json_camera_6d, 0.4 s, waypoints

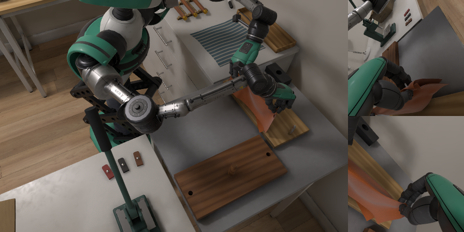R 339 -22 942, 17 71 69, 88 -42 21, 0, tips 16 43 123, 24 54 125, 6 53 124, -10 43 56, -22 41 51. L 238 -140 1025, 15 72 68, 74 -54 41, 0, tips 16 -41 123, 24 -56 125, 5 -53 124, -10 -43 56, -22 -42 51. Base. Camera 1784, 0 -57 -82
{"right": {"position": [0.339, -0.022, 0.942], "rotation": [-0.439, -0.571, 0.693, 0.882, -0.419, 0.213], "gripper": 0.000, "thumb": [0.016, 0.043, 0.123], "index": [0.024, 0.054, 0.125], "middle": [0.006, 0.053, 0.124], "ring": [-0.010, 0.043, 0.056], "little": [-0.022, 0.041, 0.051]}, "left": {"position": [0.238, -0.140, 1.025], "rotation": [-0.660, -0.443, 0.607, 0.737, -0.538, 0.408], "gripper": 0.000, "thumb": [0.016, -0.041, 0.123], "index": [0.024, -0.056, 0.125], "middle": [0.005, -0.053, 0.124], "ring": [-0.010, -0.043, 0.056], "little": [-0.022, -0.042, 0.051]}, "base": [0.000, 0.000, 0.000]}

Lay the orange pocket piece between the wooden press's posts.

{"right": {"position": [0.389, -0.013, 1.013], "rotation": [-0.461, -0.543, 0.702, 0.868, -0.438, 0.232], "gripper": 0.000, "thumb": [0.017, 0.058, 0.117], "index": [0.022, 0.046, 0.122], "middle": [0.006, 0.047, 0.121], "ring": [-0.010, 0.042, 0.056], "little": [-0.021, 0.042, 0.052]}, "left": {"position": [0.285, -0.130, 1.094], "rotation": [-0.671, -0.410, 0.618, 0.723, -0.548, 0.421], "gripper": 0.000, "thumb": [0.018, -0.055, 0.117], "index": [0.022, -0.048, 0.122], "middle": [0.005, -0.045, 0.120], "ring": [-0.010, -0.043, 0.056], "little": [-0.022, -0.042, 0.052]}, "base": [0.000, 0.000, 0.000]}
